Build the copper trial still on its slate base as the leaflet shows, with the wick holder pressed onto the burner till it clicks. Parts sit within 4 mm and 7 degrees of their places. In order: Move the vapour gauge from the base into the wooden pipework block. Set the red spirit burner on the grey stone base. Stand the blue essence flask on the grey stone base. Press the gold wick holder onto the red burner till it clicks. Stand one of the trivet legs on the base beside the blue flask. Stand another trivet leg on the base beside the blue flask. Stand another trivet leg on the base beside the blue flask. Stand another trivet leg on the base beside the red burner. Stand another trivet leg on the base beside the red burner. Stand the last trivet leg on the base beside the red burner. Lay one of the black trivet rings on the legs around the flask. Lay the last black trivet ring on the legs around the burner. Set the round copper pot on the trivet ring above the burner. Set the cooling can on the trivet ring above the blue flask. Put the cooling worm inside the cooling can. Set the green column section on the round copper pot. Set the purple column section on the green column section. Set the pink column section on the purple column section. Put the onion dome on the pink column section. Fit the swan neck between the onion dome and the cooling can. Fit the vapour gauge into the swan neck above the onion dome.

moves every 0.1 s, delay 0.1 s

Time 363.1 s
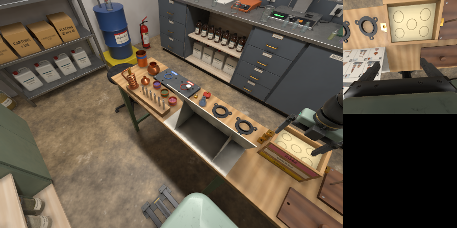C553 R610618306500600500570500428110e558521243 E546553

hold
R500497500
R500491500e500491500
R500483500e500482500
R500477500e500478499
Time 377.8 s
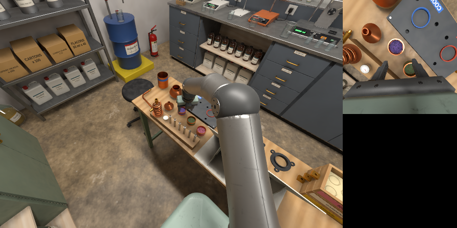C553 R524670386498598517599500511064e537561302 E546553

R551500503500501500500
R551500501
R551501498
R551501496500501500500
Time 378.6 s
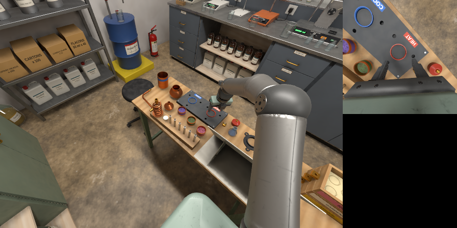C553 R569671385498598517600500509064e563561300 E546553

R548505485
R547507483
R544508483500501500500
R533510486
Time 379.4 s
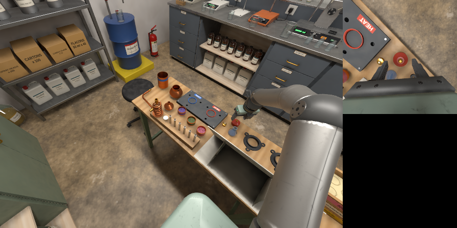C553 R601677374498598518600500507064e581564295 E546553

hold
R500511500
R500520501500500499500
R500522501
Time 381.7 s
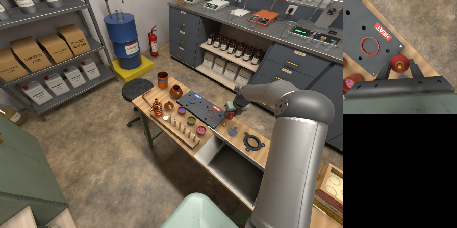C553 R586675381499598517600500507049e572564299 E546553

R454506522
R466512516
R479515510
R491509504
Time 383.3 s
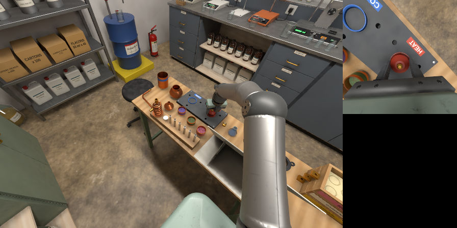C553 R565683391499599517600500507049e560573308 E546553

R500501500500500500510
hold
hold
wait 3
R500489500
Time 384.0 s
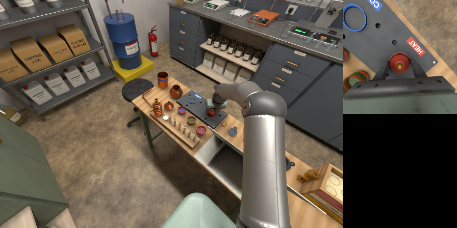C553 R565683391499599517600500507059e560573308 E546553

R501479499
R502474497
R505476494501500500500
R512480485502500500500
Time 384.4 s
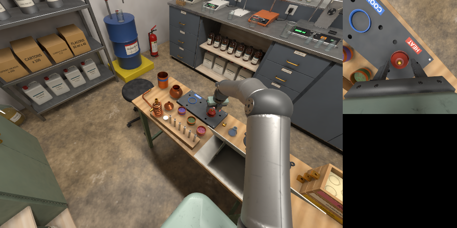C553 R565676390499598517600500507059e560568305 E546553

R520486475503500500500
R525490469504500500500
R528493466505500501479
R529496464506499501500
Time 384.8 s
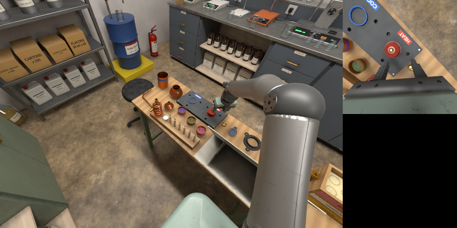C553 R573669381499598522600499507059e565557297 E546553

R529498464506499501500
R528501465505500501500
R527504468504500500500
R520508476503500500500
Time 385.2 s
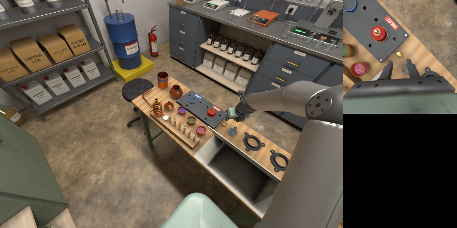C553 R586668365498595531600500508038e576548285 E546553

R511510485
R506508493
R501503498500500500500
R500500500
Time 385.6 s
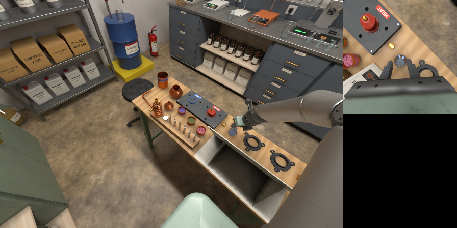C553 R592672357498594533600500508038e582547280 E546553

hold
R500501500
R500508500501500501500
R501514500
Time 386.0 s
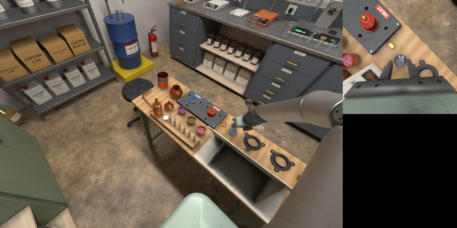C553 R592672357498594534600500508038e582547281 E546553

R502515500
R500512500
R500506500
hold
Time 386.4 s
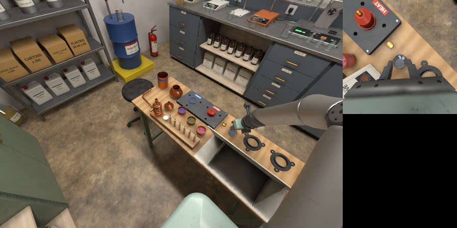C553 R592678357497594534600500508038e585551283 E546553

hold
R499500500500501500475
hold
R500500500
hold
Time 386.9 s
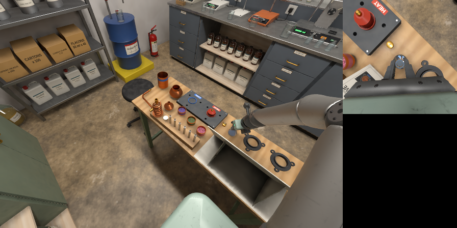C553 R592678357497594535600500507023e584551283 E546553

hold
hold
R499488501
R496476504
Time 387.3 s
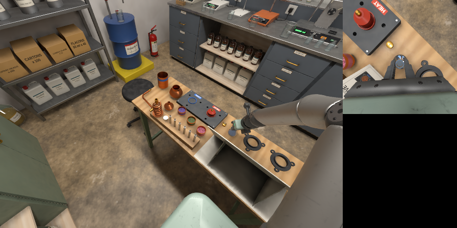C553 R592678357497594534600500507023e584551283 E546553

R489468512
R482467521
R475471528
R471477533
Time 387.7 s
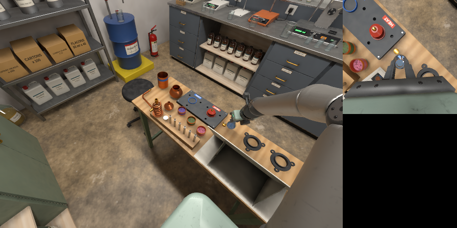C553 R586664364497594535600500507023e578545281 E546553

R469484536
R468489536
R468492537
R468495537
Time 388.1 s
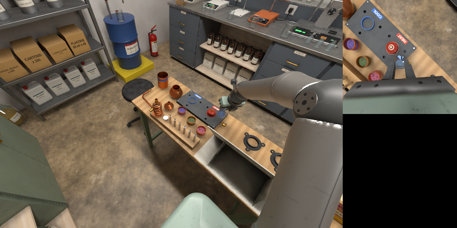C553 R572657380497594534600500507023e567547287 E546553

R468497537
R467499537
R467502538
R467505538
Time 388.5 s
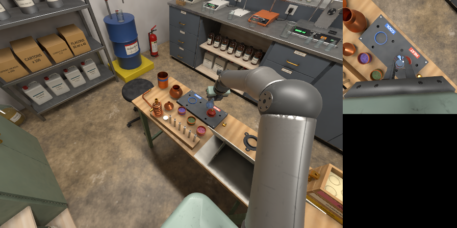C553 R558656396497594534600500507023e558555297 E546553

R467508537
R468511536
R471516534
R474520530
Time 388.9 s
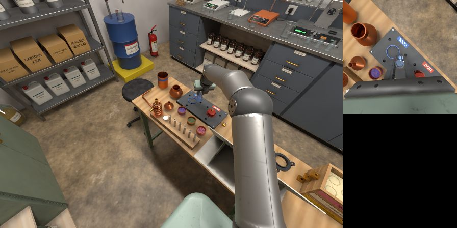C553 R544660413497594534600500507023e549570307 E546553

R482521520
R491519510
R498511504
hold
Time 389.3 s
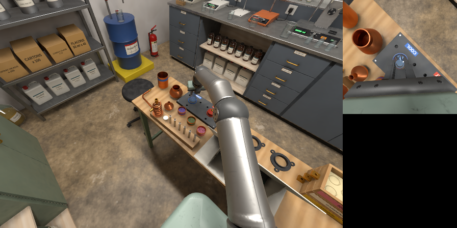C553 R537669420497594534600500507023e544586314 E546553

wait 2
R500500500
R499502499
R499504499
R500505500
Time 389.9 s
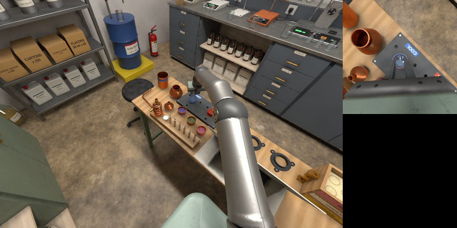C553 R537670420497594534600500507023e544587314 E546553

R500506500
R500506500
R500505500
R500503500
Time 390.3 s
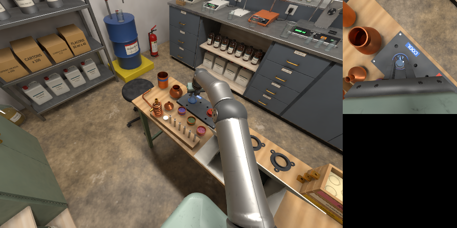C553 R537672420497594535600500507023e544588314 E546553

hold
hold
R500501500500500500510
hold
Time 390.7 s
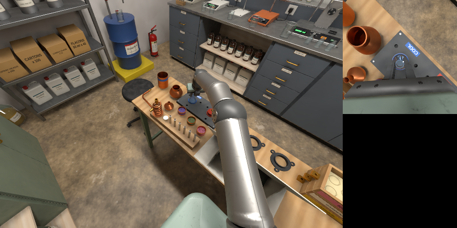C553 R537673420497594535600500507023e544588314 E546553

hold
hold
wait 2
R501489499500499500500
R503480497
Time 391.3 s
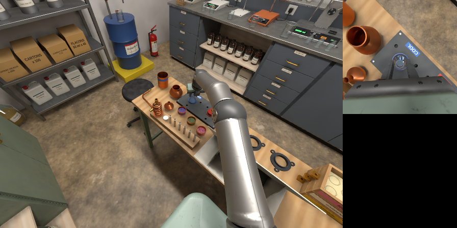C553 R537673420497594534600500507033e544588314 E546553

R510481489498498500500
R519490480496497499500
R528496472495495499500
R533501465494493499505
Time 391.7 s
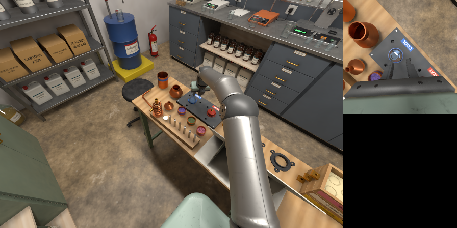C553 R543666414497595531599500511033e547580312 E546553

R536505463492492498500
R536507463491492497500
R536509463491492498500
R536510462491491498500e518489491
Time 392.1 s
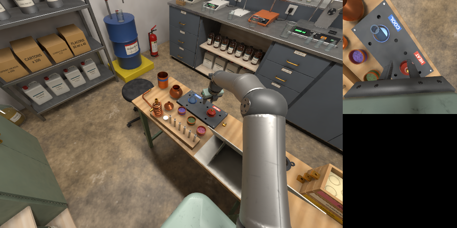C553 R559669397497598520597498523038e557570306 E546553

R536512463492491498500
R535514464492492498500
R535516465492493498500
R531518468493494498500
